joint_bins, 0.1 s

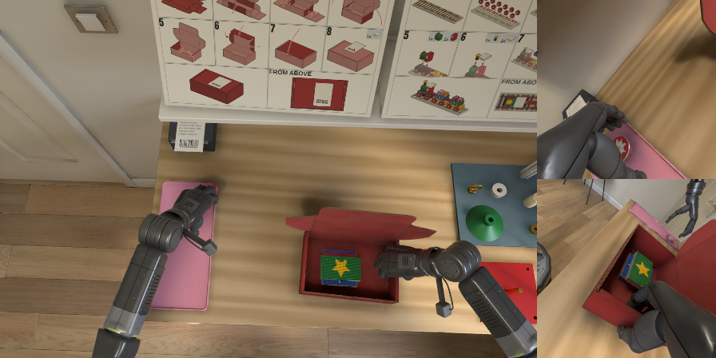R joints 79 26 -74 70 97 -70 -52, 562 -75 26, 0 -9 -100, 1 100 -9, 5, tips 14 36 123, 21 55 124, 5 57 124, -12 57 122, -28 57 109. L joints 73 57 -61 71 80 -57 -7, 623 413 73, -1 -1 -100, -96 28 0, 80, tips 15 1 124, 21 -95 125, 4 -94 125, -12 -95 121, -28 -95 107. Torso joints 208. Base. Camera 369 202 1163, 33 6 -94, 16 -99 -1

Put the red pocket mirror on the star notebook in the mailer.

128 128 128 128 128 128 128 0 128 128 128 128 128 128 128 128 128 128 128 128 128 128 128 134 119 125 105 129 131 122 213 128 128 128 128 128 128 128 128 128 128 128 128 128 128 128 128 128 128 128
